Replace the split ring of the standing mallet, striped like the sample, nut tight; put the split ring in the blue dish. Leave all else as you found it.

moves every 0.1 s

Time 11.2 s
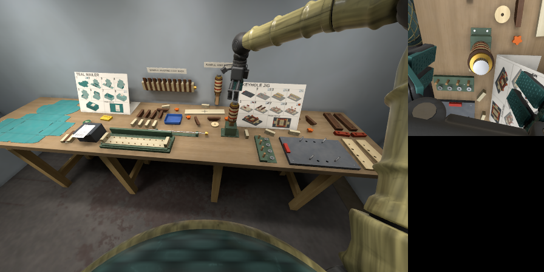C544 R544590427501600496538503593112e598495329

R497492505502507500500e506505501
R498493504502506500500e505504501
R499496504501505500500e504503500
R499497503501504501500e503502500
R499497502501503501500
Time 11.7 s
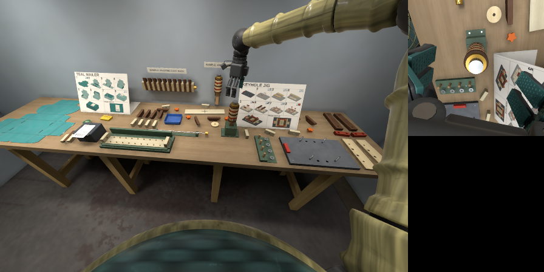C544 R543587430500600500548501587112e600497329

R499497501501502500500e502501500
hold
hold
hold
hold
R503508498500500500460
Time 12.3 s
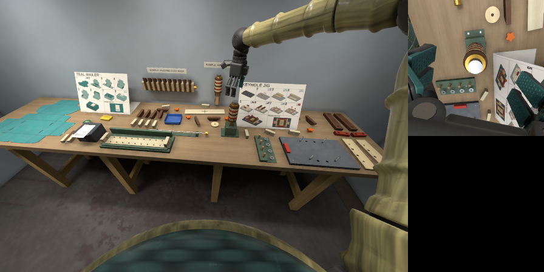C544 R543586430500600500549500587112e601497329

R507517497500500500460
R508524497500500500460e508508503
R507525498500500500460e508510504
R504521498500500500473
R501515499
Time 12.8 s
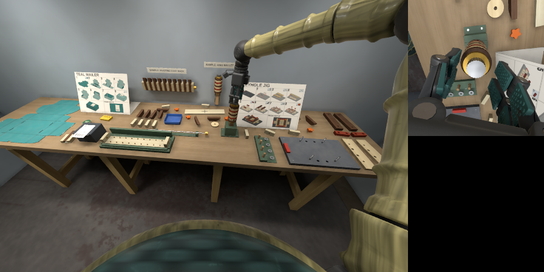C544 R546598429500600500550500587047e604501331

R499508499
hold
hold
R500499500500500500460
R500499500500500500460
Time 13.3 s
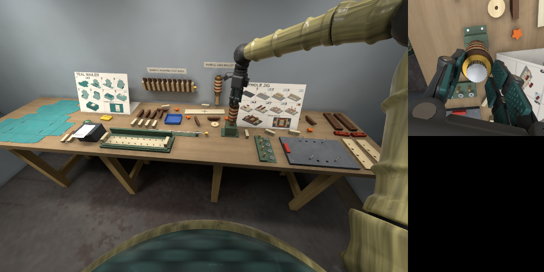C544 R547600429500600500550500587035e604501331

R500500500500500500465
hold
hold
hold
R499500500500477500500e509509502
R499500500500454500500
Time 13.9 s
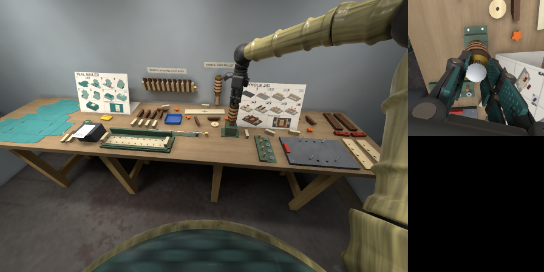C544 R547600429500600500538500593027e605503332

R500499500500445501500e519520504
R500499499500444501500e520521504
R500499499500445501500e518520504
R499499499500446500500e514519504
R499499499500446500500
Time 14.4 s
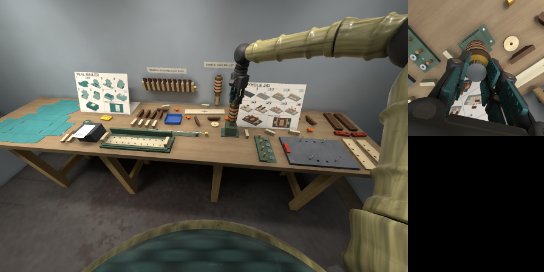C544 R547600429500600500439500580027e614513333

R499499499500447500500e511517504
R499499499499447500500
R499499499499447500500e509516504
R500499499499448501500
R500499499499447501500e509516503
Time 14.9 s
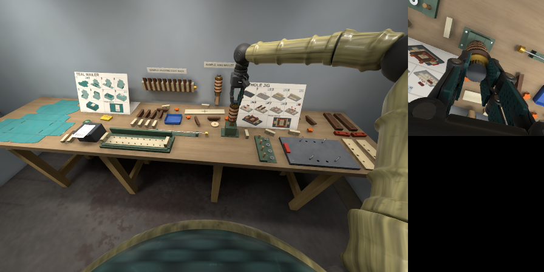C544 R547600429500600500400500492027e619521335

R499499499500447500500
R499499499500448500500e506514503
R500499500499448500500
R500498500499448500500e506515503
R500498499500448500500
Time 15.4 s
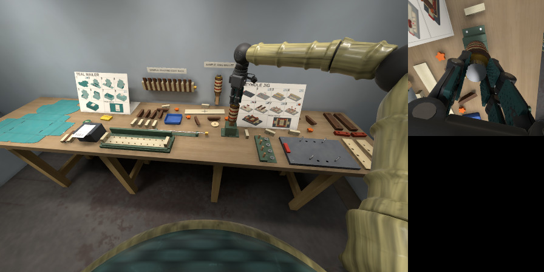C544 R547600429500600500452500412027e623528337

R499498499500447500500e505512502
R499498499499447500500
R500498499499448500500e503510502
R500498499499448500500
R500498499499448500500e502511503
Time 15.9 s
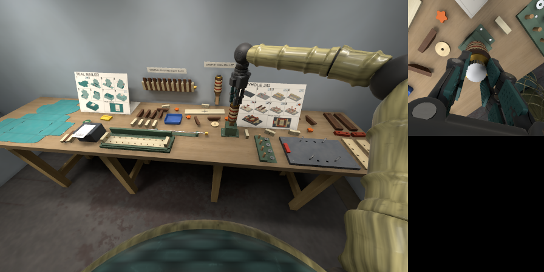C544 R547600429500600501548501412027e625534337

R499498499499448500500
R499498499500447500500e502510503
R499498499500447499500
R500498499500447499500e501508502
R500498500500451500512
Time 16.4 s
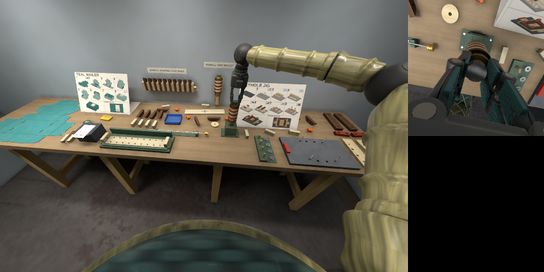C544 R546600429500600500600500492027e626540339

R500498500500470500500
R500499499500490499500
R499500499500498499500
R499500500
Re501505501
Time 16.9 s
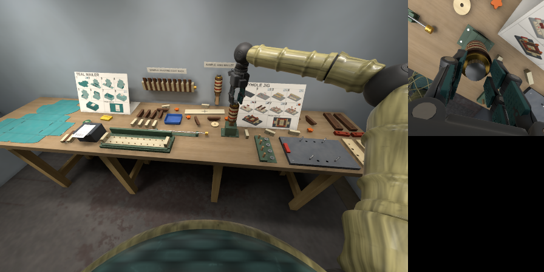C544 R547599429500600500598500520039e626540339

hold
hold
hold
hold
hold
R500500500500522500500
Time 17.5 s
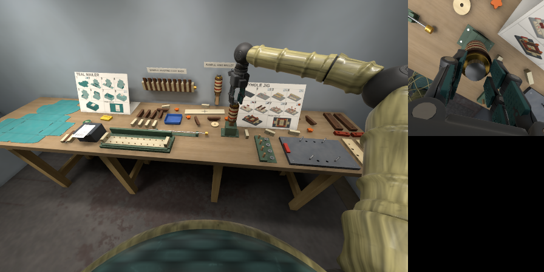C544 R547600429500600500598500519039e627541339

R500500500500544500500e498492499
R499499499500552500500
R499500499500553500500e498492498
R499499500500553500500
R499500500500553500500e497492499
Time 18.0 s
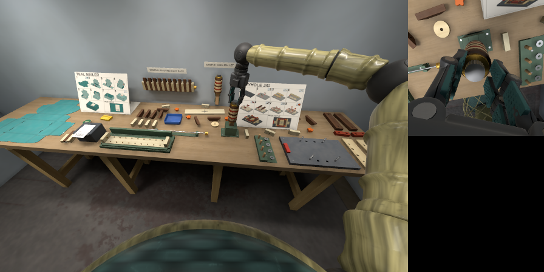C544 R547600429500600500575500433039e625536338

R499499499500552500500
R500500499500552500500e497490498
R500499500500553500500
R500500500500553500500e496489498
R499499500500552500500e497491498
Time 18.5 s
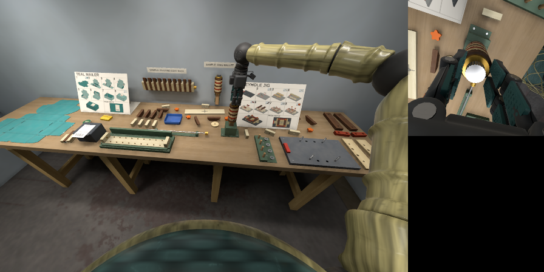C544 R547599429500600500495500400039e623530337

R499500499500552500500
R500499500500552500500e495488498
R499499500500552500500
R499500500500553500500e494488498
R499499500500553500500
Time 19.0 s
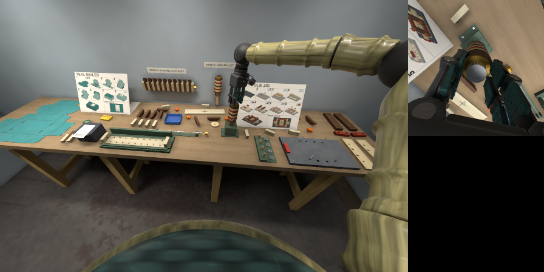C544 R547600429500600500414500450039e620524336

R500500499500552500500e494488497
R500499499500552500500
R499500500500552500500e492487498
R499499500500552500500
R500501500500552500500e491486497
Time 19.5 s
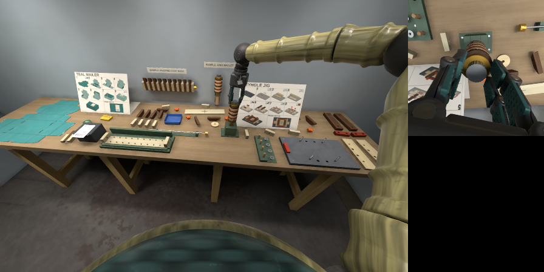C544 R547600429500600500416500553039e616516334

R500499499500553500500
R499499499500553500500e488484497
R499499500500553500500
R499500500499554500500e485483497
R500499500499555500500e485483497
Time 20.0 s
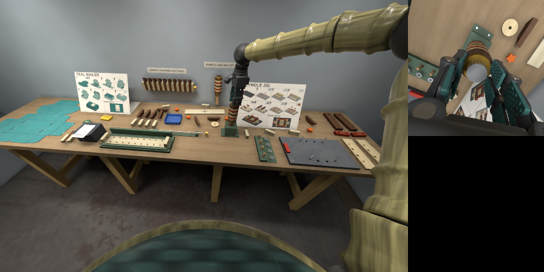C544 R547600429500600500500500600039e609507332

R500500500500553500500e484483496
R500500499500534499500
R499500499500513499500
hold
R500499500500500500461
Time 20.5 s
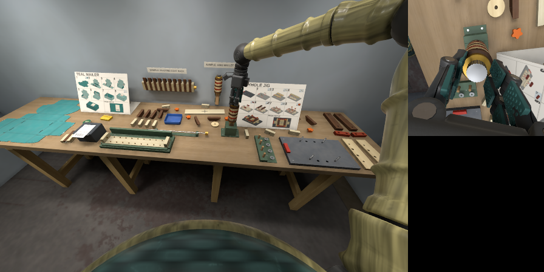C544 R547600429500600500550500586039e604501331

hold
hold
hold
hold
hold
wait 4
